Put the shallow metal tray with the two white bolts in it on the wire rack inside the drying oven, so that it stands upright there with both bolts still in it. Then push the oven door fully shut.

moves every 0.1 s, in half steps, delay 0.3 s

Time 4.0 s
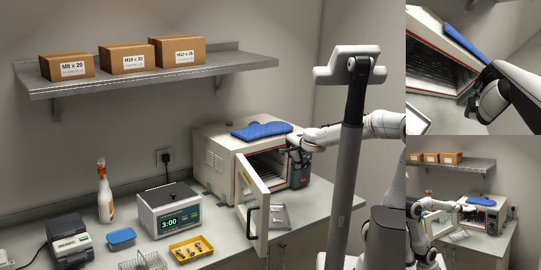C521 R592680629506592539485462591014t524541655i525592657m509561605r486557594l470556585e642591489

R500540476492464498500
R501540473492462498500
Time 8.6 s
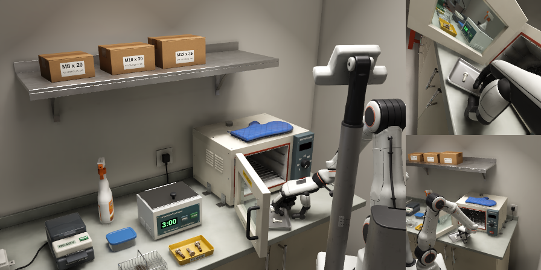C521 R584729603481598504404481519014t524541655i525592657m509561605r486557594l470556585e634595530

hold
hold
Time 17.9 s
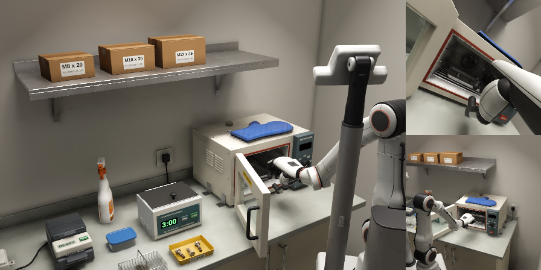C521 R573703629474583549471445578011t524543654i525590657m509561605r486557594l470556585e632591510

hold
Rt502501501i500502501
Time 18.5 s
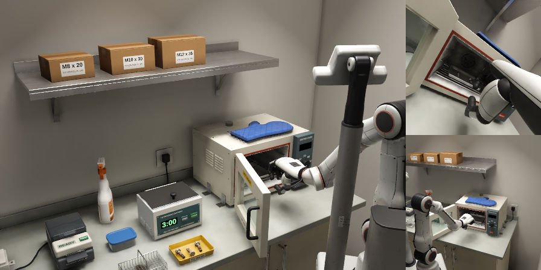C521 R574703628474584548471446579011t532546657i524596660m509561609r486557595l470556585e632590509

Rt500569454i513548473m501624480r492632509l468612524
Rt485543470i510518486r496588470l477592489
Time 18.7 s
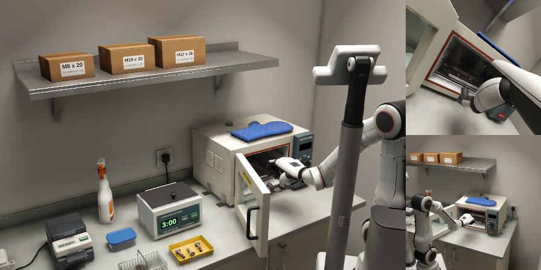C521 R574703628474584548471446579024t580578651i524654667m506593666r484565638l471555604e632590509

Rt490517486i505504496m501513489r501524485l492537483
Rt499503497i500484511m500489508r501501499l498509492
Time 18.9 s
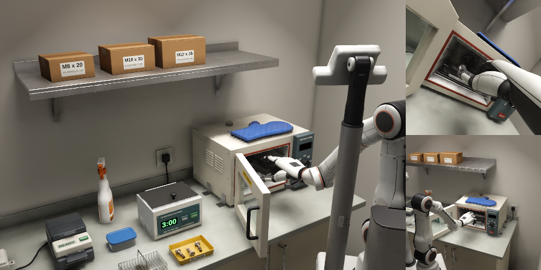C521 R573703628474584548471446579047t595628618i532696646m505698663r475673663l448625649e632590509

R502498499t504496504i497451519m500461521r502478514l501496502
Rt503494506i496429510m500433515r504448516l507474511
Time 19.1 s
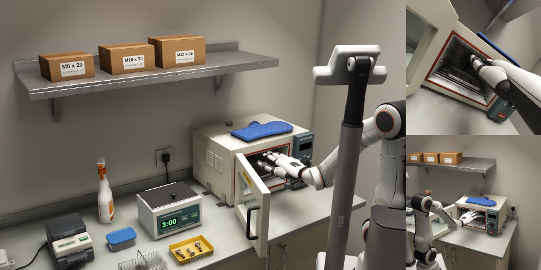C521 R574703628474584548471446579041t583645606i537701641m506714649r475700644l440665629e632590509

Rt502495506i497442497m500430499r504436507l512449508
Rt505495502i499469493m500450488r503443491l512448497
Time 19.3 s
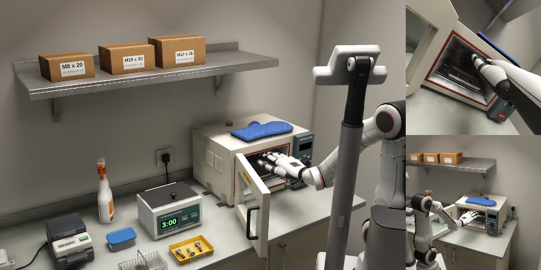C521 R574703628474584548471446579021t585644607i536677655m506696662r476691651l440665629e632590509

Rt505496500i500490496r501469490l507467492
Rt504496501i500494496l503486496
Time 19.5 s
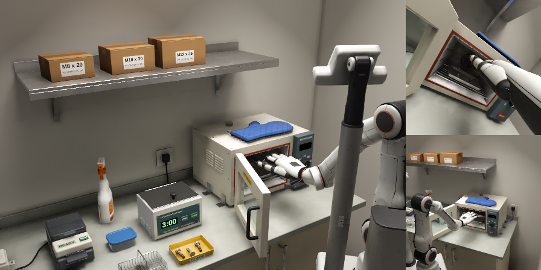C521 R574703628474584548471446579000t587640611i533627656m506642668r480645663l447635640e632590509

Rr500495497l502492496
R499492496501500502500l501495497
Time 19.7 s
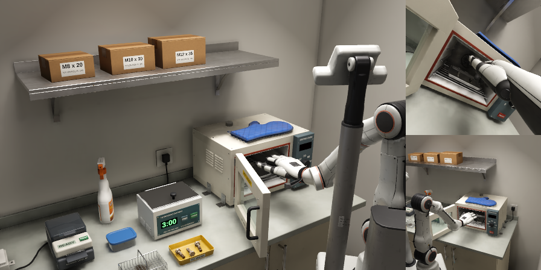C521 R574703628474584548471446579000t590638611i533618653m506621659r481616653l453605633e632590509

R491476487t500500501
R480454475502500503500
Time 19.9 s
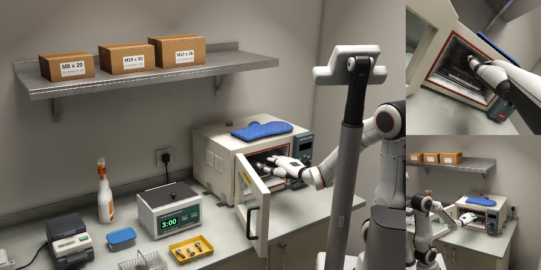C521 R574703628474584548471446579000t591636612i533615650m506620658r481613652l455600632e632590509

R471434462503502505500
R463422453502502506500
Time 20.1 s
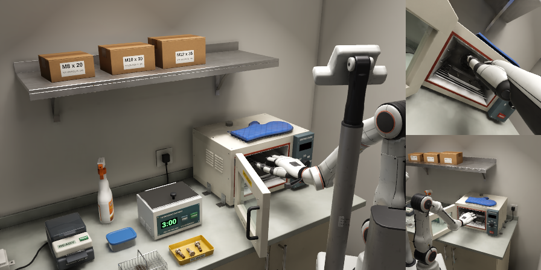C521 R572700627474583549471445578000t592635613i533614649m506620658r481611650l455598630e633590507

R459420448502498506500
R460422445505496507500
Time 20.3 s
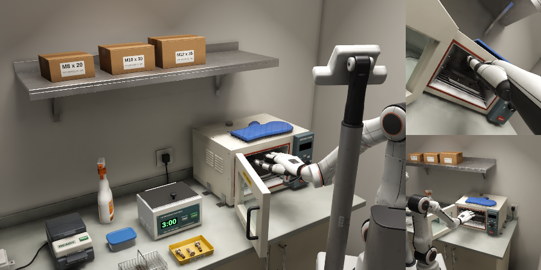C521 R569694624473582550473443578000t591636613i533614649m506620658r481611650l455597630e637590500

R460426442505496507500
R458432439502494506500
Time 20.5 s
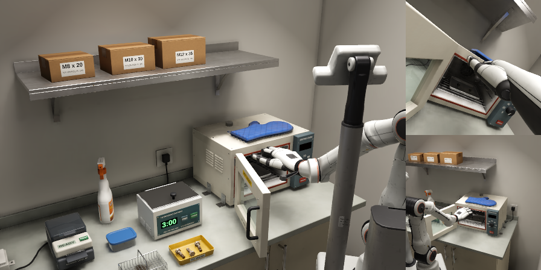C521 R564685618471581551474442577000t591636613i533614649m506620658r481611650l455597630e642591491

R454438432503490505500
R453446428504488502500
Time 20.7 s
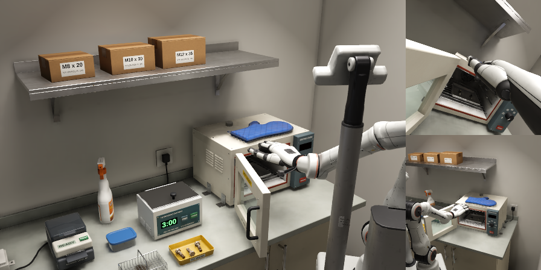C521 R560677612469579552475440576000t591636613i533614649m506620658r481611650l455597630e648592485

R451456425503488501500
R447466422502486499500
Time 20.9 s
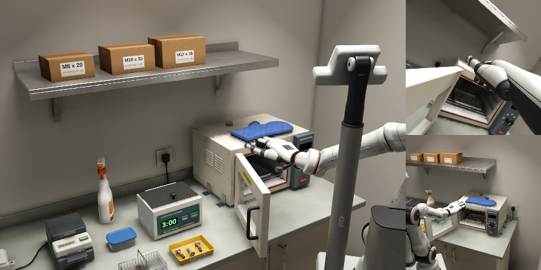C521 R554669605466578552473438574000t591636613i533614649m506620658r481611650l455597630e655594482

R445478419501484497500
R442486419498484494500
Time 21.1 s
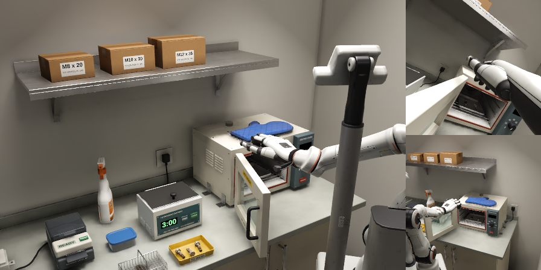C521 R549664596464577552471437572000t591636613i533614649m506620658r481611650l455597630e661596481

R440494420496484491500
R439500421493484490500
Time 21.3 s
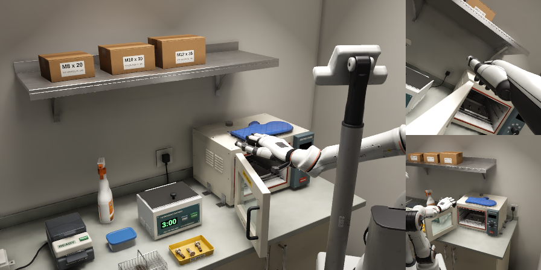C521 R542662587462577551466437570000t591636613i533614649m506620658r481611650l455597630e665597483

R441504421493484490500
R441504421495484489500
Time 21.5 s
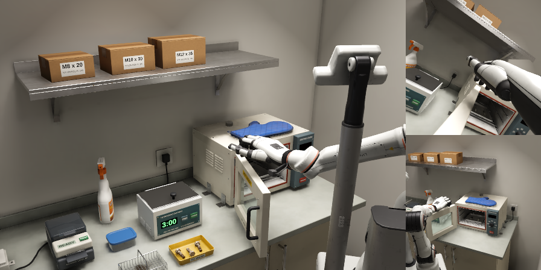C521 R536661578462579548460439568000t591636613i533614649m506620658r481611650l455597630e667597487

R445506426494484487500
R450514437495488489500
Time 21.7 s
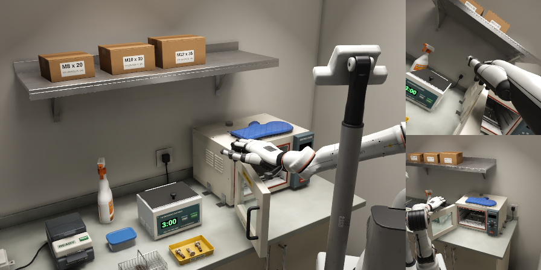C521 R529662569462581545454442567000t591636613i533614649m506620658r481611650l455597630e667596492

R463536460494496492500
R481556484494506495500
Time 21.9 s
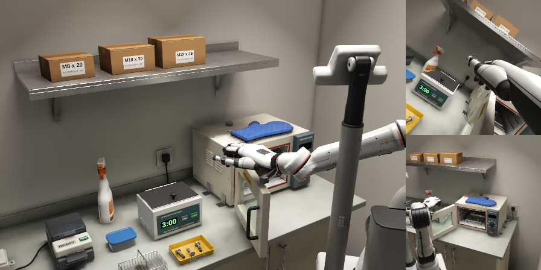C521 R523663561464584541448445566000t591636613i533614649m506620658r481611650l455597630e664595495

R505558504496512498500
R520548511497514499500
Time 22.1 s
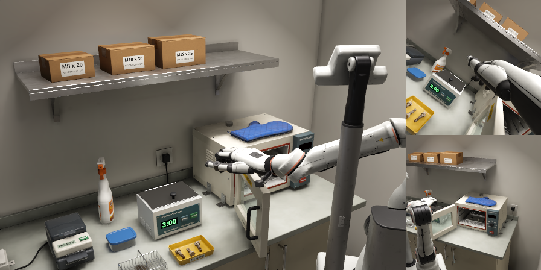C521 R518666555467586539445449565000t591636613i533614649m506620658r481611650l455597630e659593498

R516524509
hold
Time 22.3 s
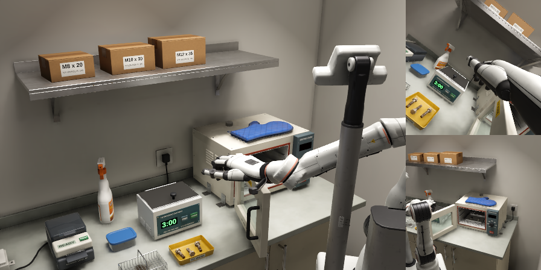C521 R518673555470587540447450569000t591636613i533614649m506620658r481611650l455597630e654592499

R503500501
hold
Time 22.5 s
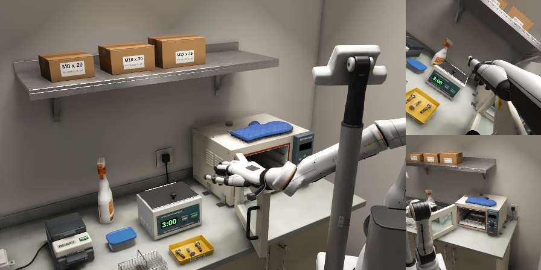C521 R520676556471587540450450571000t591636613i533614649m506620658r481611650l455597630e653592499

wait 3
R504498502
hold
hold
R521504510500510500500
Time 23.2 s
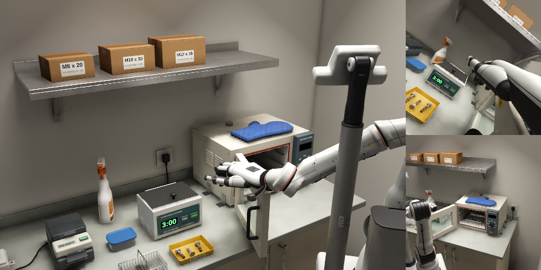C521 R520676556471587540450451571000t591636613i533614649m506620658r481611650l455597630e653592499

R542508519500518500500
R556506522500520500500
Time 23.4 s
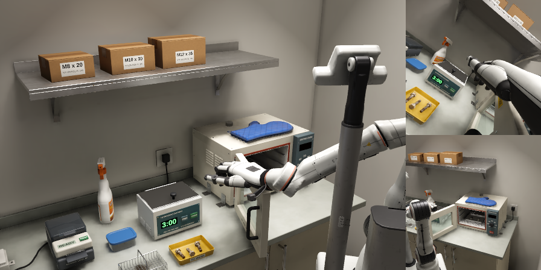C521 R520676557471587540450451571000t591636613i533614649m506620658r481611650l455597630e653592499

R565502524500522500500
R575500524498526501500
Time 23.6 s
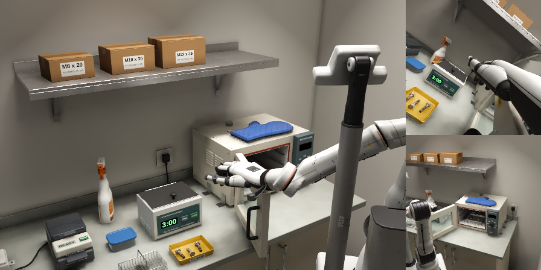C521 R523677558473587541453451573000t591636613i533614649m506620658r481611650l455597630e654592499

R583498526500530500500
R589500531499534498500
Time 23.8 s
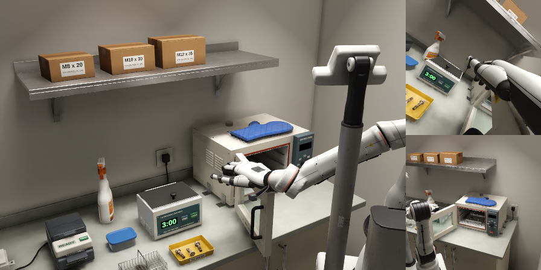C521 R529678561476587543459451577000t591636613i533614649m506620658r481611650l456598630e657593499

R589500538499534498500
R584500549499534496500
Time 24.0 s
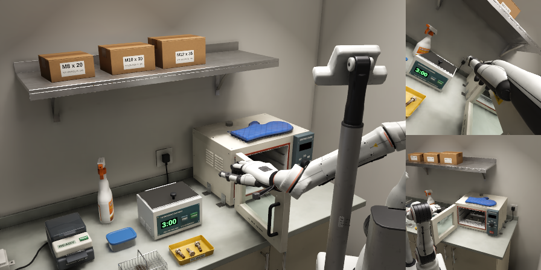C521 R538677563480587545467451581000t591636613i533614649m506620658r481611650l456598630e661594498

R577500559499532496500
R569500569502530496500
